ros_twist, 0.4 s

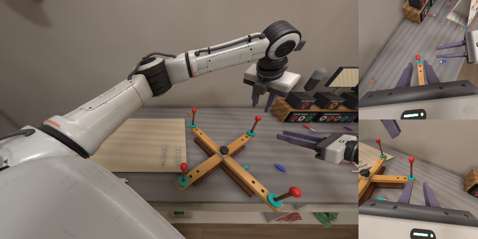R 685 -113 146, 42 78 -46, 88 -47 0, 35. L 650 15 267, 48 -15 -87, -31 -95 0, 38. Base. Head 36 40. Camera 139 49 529, 62 44 -64, 58 -81 0

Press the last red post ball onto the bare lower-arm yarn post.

right_twist: {linear: {x: -0.001, y: 0.145, z: 0.005}, angular: {x: 0.00, y: 0.00, z: 0.00}}
right_gripper: {position: 0.034}
left_twist: {linear: {x: 0.000, y: 0.000, z: 0.000}, angular: {x: 0.00, y: 0.00, z: 0.00}}
left_gripper: {position: 0.038}
cmd_vel: {linear: {x: 0.000, y: 0.000}, angular: {z: 0.000}}
head: {pan: 0.00, tilt: 0.00}
